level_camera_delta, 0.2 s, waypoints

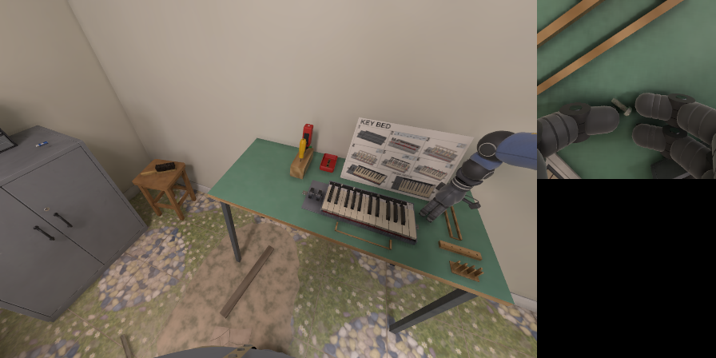R 682 702 515, -5 100 2, -86 -3 -51, 12, tips 0 -18 159, 15 17 160, -15 16 160. Base. Camera 702, -1 69 73, 100 1 0

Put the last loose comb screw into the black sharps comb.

R498500500500482499492t500506497i500496498m500496498 B500500500
